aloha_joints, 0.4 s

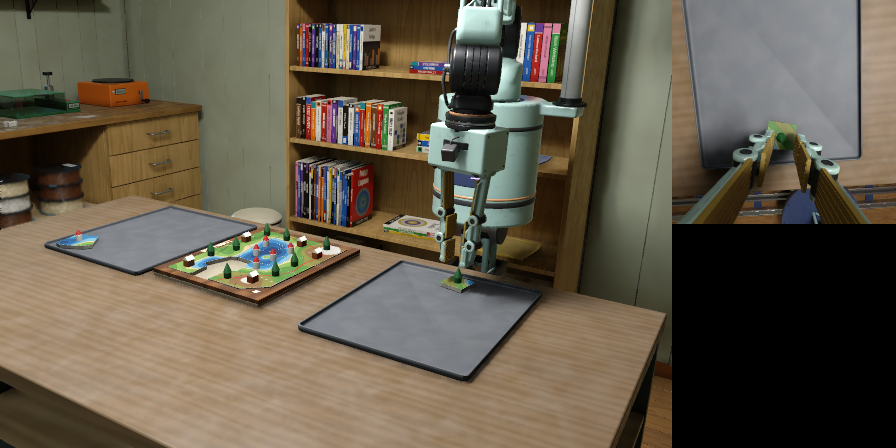R joints -18 50 114 -4 17 33, 696 210 876, 0 -2 -100, -19 -98 2, 32. Torso joints 239. Camera 1838 663 1298, -81 -51 -29, -54 84 2
[-0.315, 0.868, 1.989, -0.068, 0.290, 0.569, 0.18, 0.239]

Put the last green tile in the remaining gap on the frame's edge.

[-0.314, 0.870, 1.988, -0.011, 0.286, 0.515, 0.18, 0.239]
